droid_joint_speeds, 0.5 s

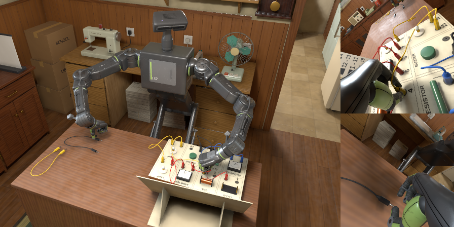R joints 80 39 -96 74 108 -106 -142, 430 -264 820, 0 0 -100, -100 2 0, 13, tips 18 27 106, 18 66 107, 6 44 74, -10 40 66, -22 39 60. L joints 56 58 -56 67 113 -78 -77, 498 359 838, -1 -7 -100, -24 97 -6, 0, tips 12 -37 123, 16 -57 125, 7 -45 62, -10 -43 56, -22 -41 51. Torso joints 378. Base. Camera 1437 487 1827, -78 -25 -58, -32 95 1

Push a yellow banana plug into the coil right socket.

[-0.07, 0.01, -0.01, -0.02, -0.05, 0.05, -0.04, 0.87, 0.000, 0.000, 0.000, 0.000, 0.000, 0.000, 0.000, 0.000, 0.000, 0.000, 0.000, 0.000, 0.000, 0.000, 0.000, 0.02, 0.00, 0.01, 0.02, -0.01, -0.01, 0.03, 1.00, 0.000, 0.000, 0.000, 0.000, 0.000, 0.000, 0.000, 0.000, 0.000, 0.000, 0.000, 0.000, 0.000, 0.000, 0.000, 0.000, 0.000, 0.000, 0.000]
